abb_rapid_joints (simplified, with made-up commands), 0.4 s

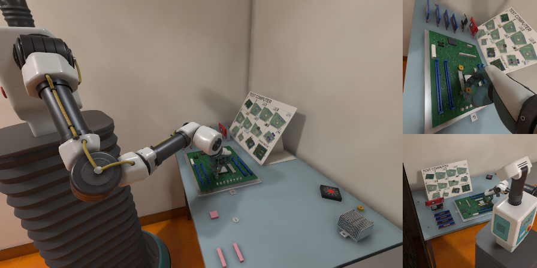R joints -7 42 105 54 -57 -19, 419 -371 65, 3 2 -100, 90 44 4, 9, tips 15 35 124, 23 58 125, 7 59 126, -10 43 56, -22 42 51. Torso joints 424. Base. Camera -21 -825 510, 58 71 -41, 76 -65 -6
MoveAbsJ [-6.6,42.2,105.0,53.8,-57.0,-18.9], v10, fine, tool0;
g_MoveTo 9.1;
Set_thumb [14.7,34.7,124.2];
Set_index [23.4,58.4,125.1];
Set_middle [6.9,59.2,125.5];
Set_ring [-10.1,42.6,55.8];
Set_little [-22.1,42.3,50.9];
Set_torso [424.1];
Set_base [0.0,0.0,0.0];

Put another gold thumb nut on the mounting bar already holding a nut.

MoveAbsJ [-6.4,41.2,103.9,53.4,-56.7,-20.1], v20, fine, tool0;
g_MoveTo 0.0;
Set_thumb [16.7,45.7,121.2];
Set_index [23.0,53.3,123.5];
Set_middle [6.6,53.7,123.3];
Set_ring [-10.1,42.5,56.0];
Set_little [-21.4,41.4,51.5];
Set_base [-0.1,0.0,0.0];
